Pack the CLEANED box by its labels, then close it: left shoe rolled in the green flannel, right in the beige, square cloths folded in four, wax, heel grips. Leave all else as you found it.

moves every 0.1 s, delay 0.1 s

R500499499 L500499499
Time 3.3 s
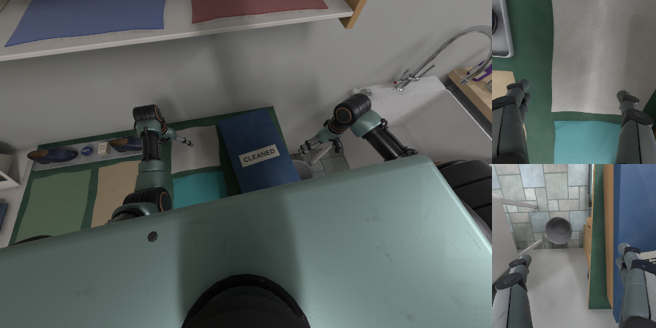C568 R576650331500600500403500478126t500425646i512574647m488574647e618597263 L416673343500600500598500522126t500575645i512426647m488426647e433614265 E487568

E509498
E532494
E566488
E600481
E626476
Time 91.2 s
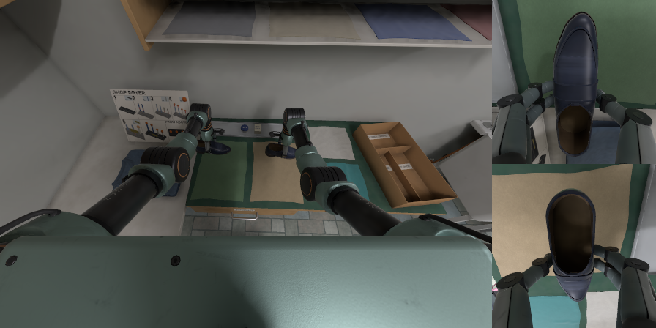C560 R548675374500600501505499600054t500463645i512534646m488536646e554603297 L455675380500600500494500400055t500538645i512464647m488467646e449592306 E500560

hold
hold
hold
hold
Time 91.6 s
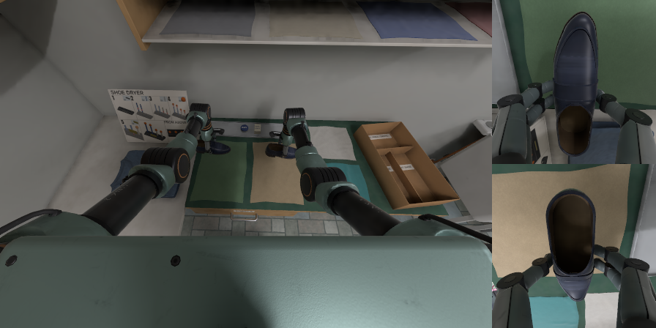C560 R548676372500600500505500600054t500463645i512534646m488536646e554603292 L455676378500600500494500400055t500538645i512464647m488467646e448592301 E500560

hold
hold
R500499500
hold
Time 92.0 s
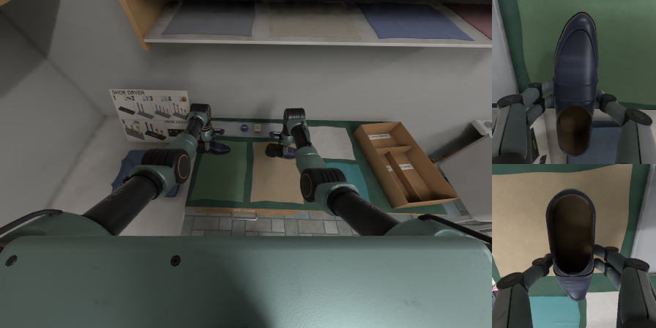C560 R548675373500600500505500600054t500463645i512534646m488536646e554604294 L455675379500600500494500400055t500538645i512464647m488467646e449593303 E500560

R500498498
R499499495 L501498494
R497500493 L502500490
R495503490 L504503486
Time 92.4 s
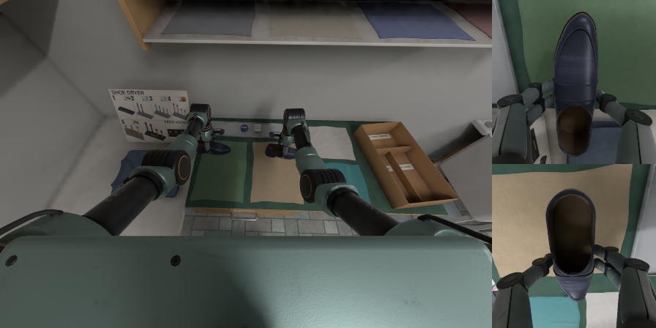C560 R548676372500600500505500600054t500463645i512534646m488536646e554604293 L455676378500600500494500400055t500538645i512464647m488467646e449594301 E500560

R494505488 L505505484500499500500
R492507485500499500500 L507507481
R491508483 L508508479
R490510482 L508510477500499500500
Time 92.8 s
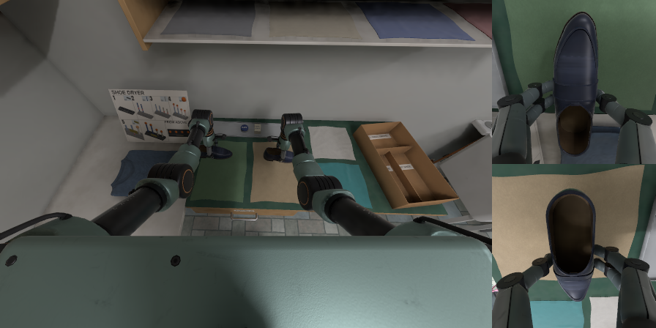C560 R545679367500600500505500600054t500463645i512534646m488536646e552607289 L457679372500600500494500400055t500538645i512464647m488467646e450601295 E500560

R491511482 L508511477
R491513484500499500500 L508513479
R493514486 L506514481
R495515488 L504514485
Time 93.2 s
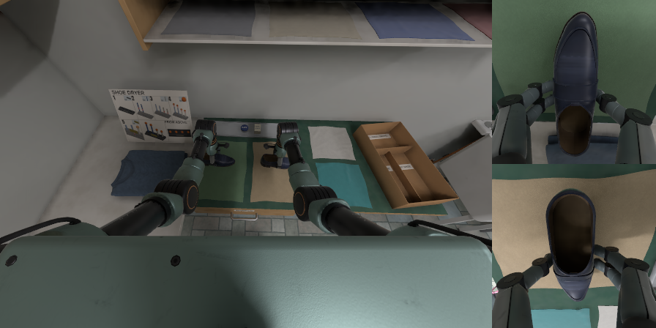C560 R542684361500600500504500600054t500463645i512534646m488536646e549612283 L461684364500600500495500400055t500538645i512464647m488467646e453609287 E500560

R497514490 L503514488
R497511493 L502512491
R498508495 L501508494500499500500
R499504496 L501504496
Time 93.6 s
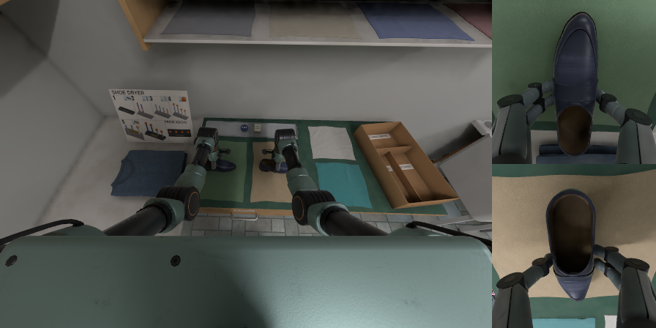C560 R540690358500600500504500600054t500463645i512534646m488536646e548613280 L462690360500600500495500400055t500538645i512464647m488467646e454611283 E500560

hold
L500498498
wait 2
R500499499 L500499499
R501500499 L500500499
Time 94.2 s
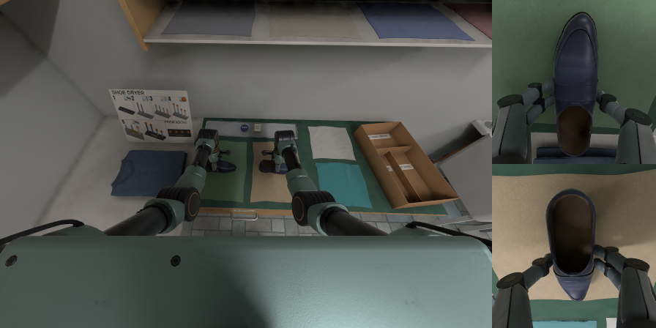C560 R540691358500600500504500600054t500463645i512534646m488536646e548613280 L462691359500600500496500400055t500538645i512464647m488467646e454612282 E500560

R501501499 L501501499
R501502499i500487498m500487498 L501502499
R501504499 L501504498
R502505498 L501505498
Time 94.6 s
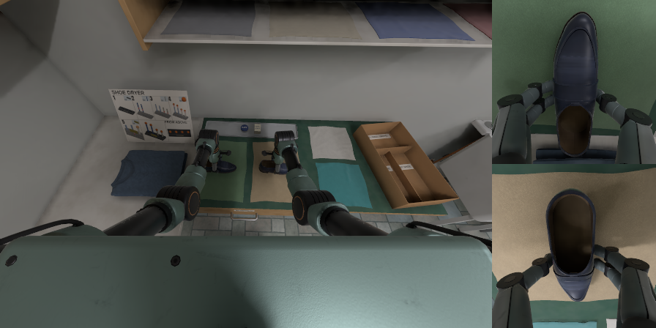C560 R540692358500600500504500600054t500463645i512534646m488536646e549613281 L462692359500600500496500400055t500538645i512464647m488467646e454611283 E500560

R502504499 L501504499
R501503499 L501503499
R501502499 L501502499
R501501498 L501502498
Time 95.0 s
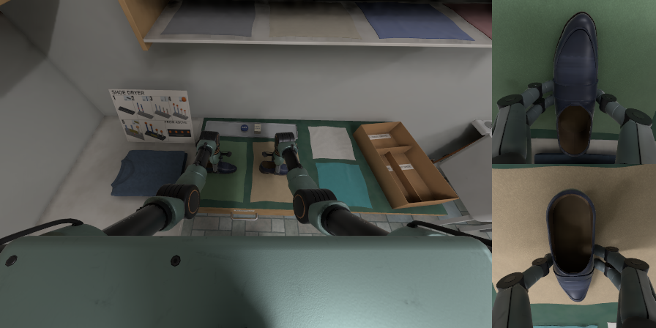C560 R541695358500600500504500600054t500463645i512534647m488535646e549612282 L463695359500600500496500400055t500538645i512464647m488467646e454610284 E500560

R501500499
hold
R500498499
hold
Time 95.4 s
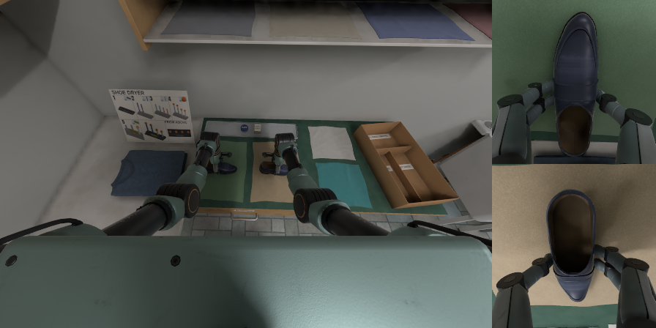C560 R541696358500600500504500600054t500463645i512534647m488535646e549612282 L463696359500600500496500400055t500538645i512464647m488467646e454610284 E500560

hold
hold
hold
L500499499
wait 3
Rt500510498i500492499m500492499 Lt500490499i500508499m500508499
Rt500502500i500499500m500499500 Lt500498500i500501500m500501500
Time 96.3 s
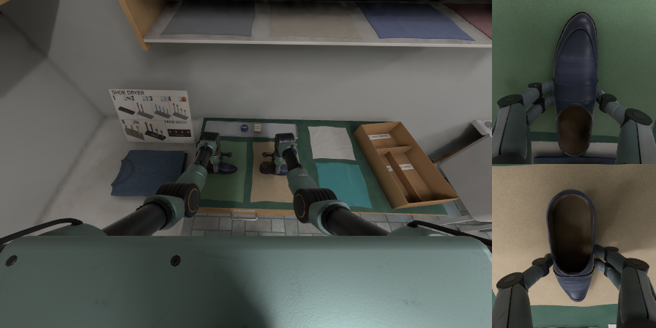C560 R541696358500600500504500600054t500463645i512534647m488535646e549612282 L463696359500600500496500400055t500538645i512464647m488467646e454610285 E500560

Rt500499500i500501500m500501500 Lt500501500i500499500m500499500
Rt500498500i500502500m500502500 Lt500502500i500497500m500497500
Rt500497500i500503500m500503500 Lt500503500i500497500m500497500
R500499499t500494500i500508500m500506500 Lt500506500i500494500m500492500
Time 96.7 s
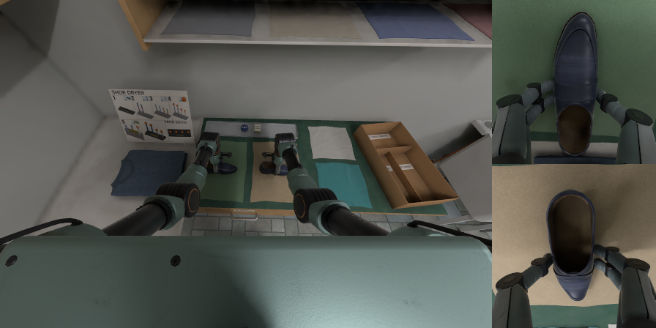C560 R541696358500600500504500600058t500461645i512535647m488537646e549612282 L463696359500600500496500400059t500540645i512462647m488465647e454610285 E500560

Rt500490500i500512500m500510500 Lt500509500i500490500m500488500
hold
hold
L500499499
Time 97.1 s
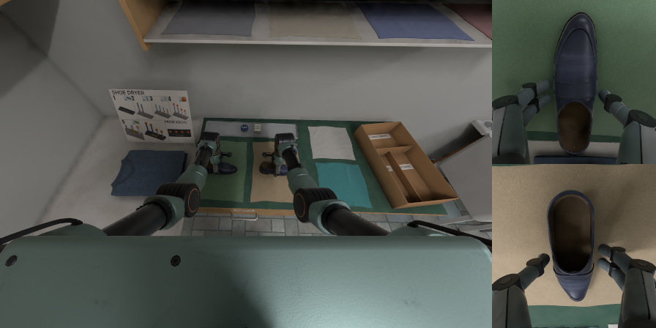C560 R541696358500600500504500600076t500453646i512546647m488545646e549612282 L463696360500600500496500400076t500548646i512454647m488455647e454610285 E500560

hold
hold
R500495498 L500495499
R500490498 L499490498
R500484498 L500484498
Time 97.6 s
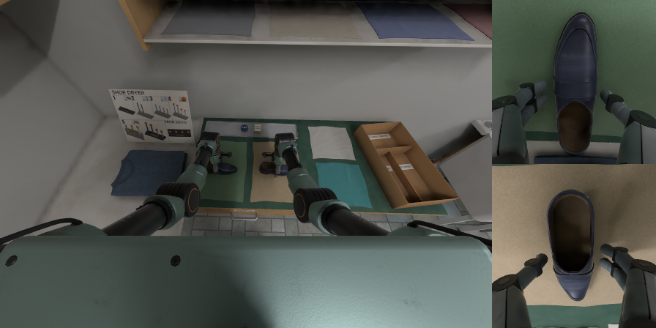C560 R541695358500600500504500600079t500451645i512548647m488547646e549612282 L463695360500600500496500400080t500549646i512452647m488453646e454610285 E500560

R500480498 L499479498
R500475498 L499475498
R500472499 L499472497
R499471498 L498470498
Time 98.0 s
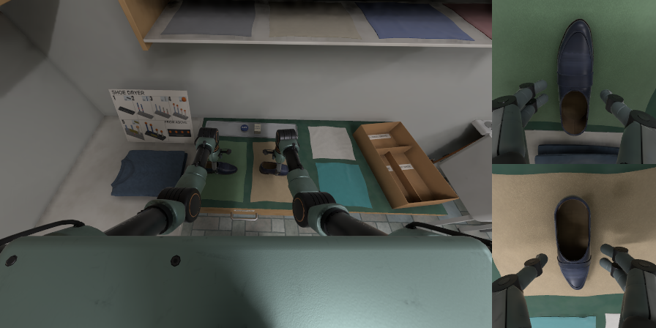C560 R541688358500600500504500600080t500451645i512548647m488547646e549614279 L462688359500600500496500400080t500549646i512452647m488453646e454612282 E500560

R499471498 L497470497
R499474498 L497474497
R499477498 L497478497
R500483498 L498483497
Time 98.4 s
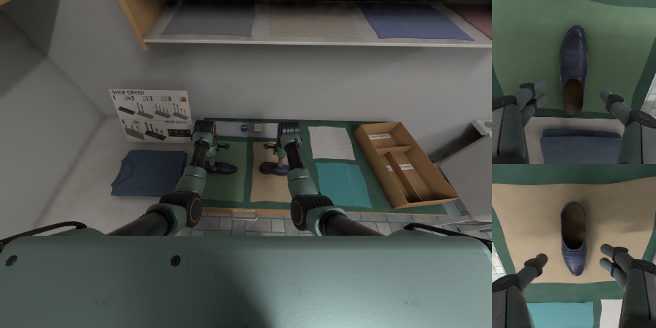C560 R541676357499600500504500600080t500451645i512548647m488547646e547615278 L462676359500600500496500400080t500549646i512452647m488452646e455614279 E500560

R500488498 L498488497
R500493499 L499493498
hold
hold
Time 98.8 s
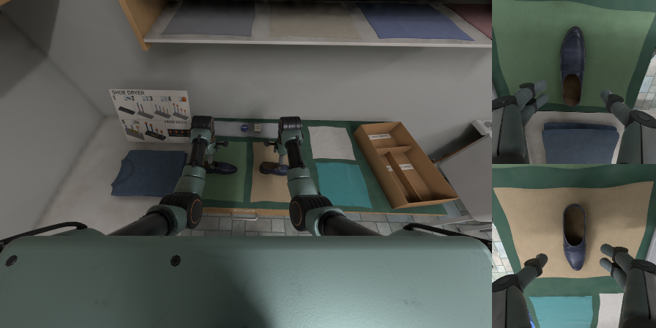C560 R541671357500600500504500600080t500451645i512548647m488547646e547615277 L461671358500600500496500400080t500549646i512452647m488452646e455614278 E500560

hold
hold
hold
B495505499
B487514498
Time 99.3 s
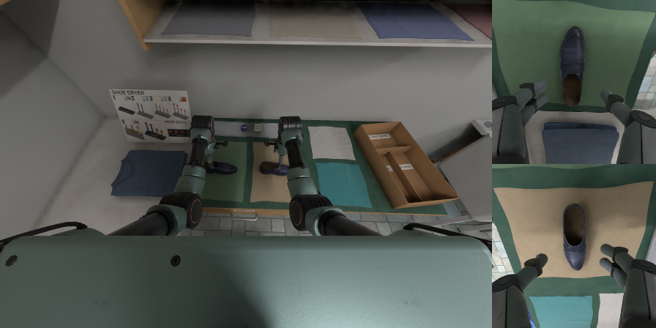C560 R541671357500600500504500600080t500451645i512548647m488547646e546615277 L461671358500600500496500400080t500549646i512452647m488452646e455614278 E500560

R499498497 B477525497
B468534497
B461542496
B457546495
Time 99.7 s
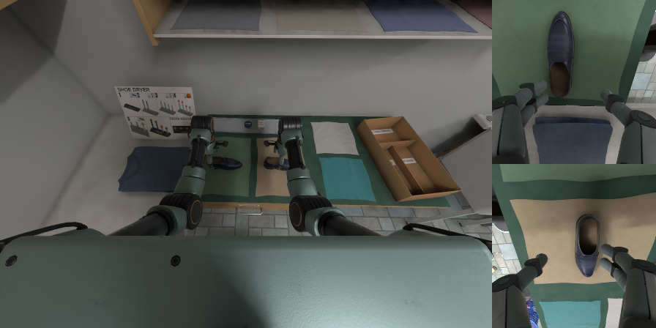C560 R540671356499600500504500600080t500451645i512548647m488547646e547615277 L460671357500600499496499400080t500549646i512452647m488452646e456614278 E500560

B456549494
B457547495
B460543495
B464538496
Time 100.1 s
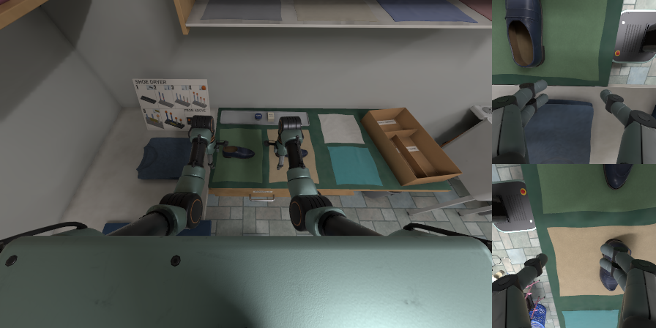C560 R541671357500600500504500600080t500451645i512548647m488547646e549615280 L461671358500600500496500400080t500549646i512452647m488452646e458614281 E500560

B472530496
R502499500500500500500 B481521498
B491510499
hold
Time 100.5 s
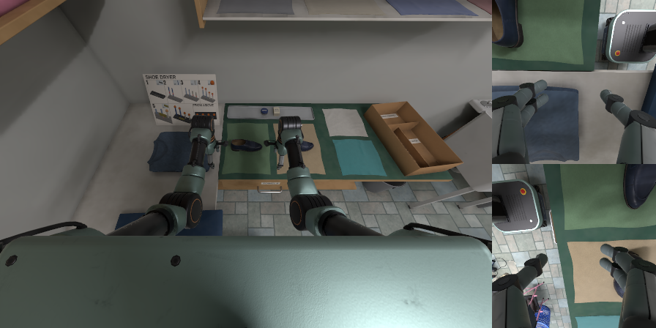C560 R542671358500600500504500600080t500451645i512548647m488547646e549615280 L462671359501600500496500400080t500549646i512452647m488452646e457614281 E500560

hold
hold
hold
hold
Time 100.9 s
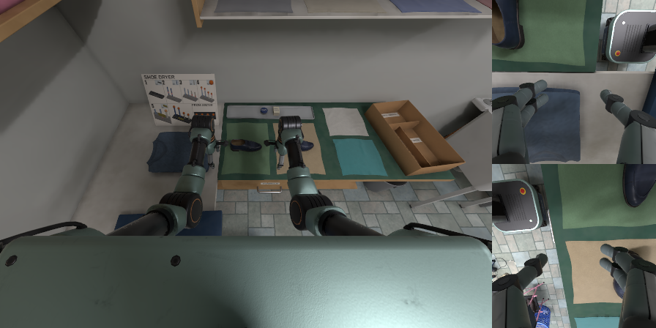C560 R541671357500600500504500600080t500451645i512548647m488547646e546614277 L460671358500600499496499400080t500549646i512452647m488452646e454614278 E500560

hold
R499499498
hold
hold
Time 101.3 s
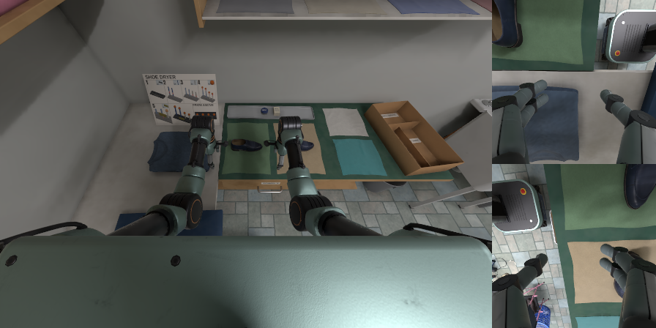C560 R541671357500600500504500600080t500451645i512548647m488547646e547615278 L461671358500600500496500400080t500549646i512452647m488452646e456614279 E500560

hold
R498501499t500507500i500495500m500494500 L502501499t500493500i500506500m500506500
R494504499t500513500i500489500m500488500 L503504499t500487500i500512500m500512500
R491508501500499500500i500489500m500488500 L506508500500499500500i500512500m500512500
